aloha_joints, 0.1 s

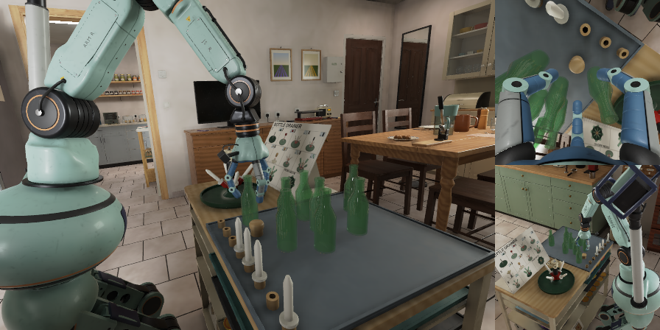R joints 42 26 114 13 32 -123, 314 -305 128, 3 -2 -100, 32 95 -1, 67, tips 0 -41 146, 36 21 147, -36 21 147. Torso joints 232. Base. Camera -53 -765 344, 59 77 -23, 78 -62 -6
[0.734, 0.448, 1.992, 0.223, 0.556, -2.155, 0.47, 0.000, -0.041, 0.146, 0.036, 0.021, 0.147, -0.036, 0.021, 0.147, 0.232, 0.000, 0.000, 0.000]

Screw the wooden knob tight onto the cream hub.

[0.736, 0.535, 1.963, 0.235, 0.530, -2.174, 0.47, 0.000, -0.041, 0.146, 0.036, 0.021, 0.147, -0.037, 0.021, 0.146, 0.232, 0.000, 0.000, 0.000]
